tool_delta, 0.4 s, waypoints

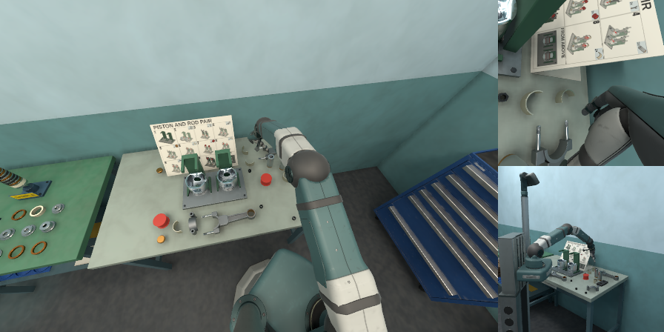R 56 693 624, 40 91 13, -72 22 66, 65, tips 15 -9 124, 15 99 125, 6 44 75. Base. Head 40 55. Camera 841, 0 82 57, 100 0 0

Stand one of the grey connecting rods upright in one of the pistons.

R450505556499524546475t500518501i500483500m500500500 B500500500
